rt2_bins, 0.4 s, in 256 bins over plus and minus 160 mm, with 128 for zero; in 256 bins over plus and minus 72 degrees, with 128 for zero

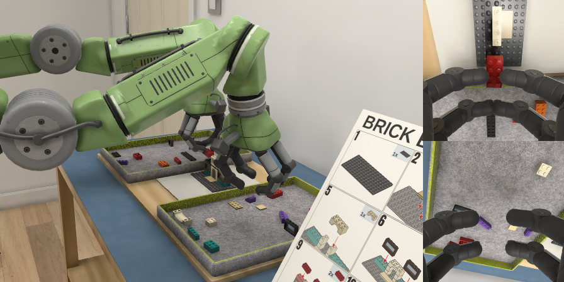R 524 -231 101, 22 10 -97, -43 90 0, 24, tips 18 -20 130, 18 20 130, -18 20 131, -18 -20 131. L 569 64 69, 1 -1 -100, -100 3 -1, 10, tips 18 13 131, 18 -13 131, -18 -5 131, -18 6 131. Base. Camera 112 -865 425, 43 85 -31, 89 -45 1

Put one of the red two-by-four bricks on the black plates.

0 128 128 128 128 128 128 206 128 128 128 128 128 128 128 128 128 128 128 128 128 124 127 129 128 130 255 128 128 128 128 128 128 128 128 128 128 128 128 128 128 128
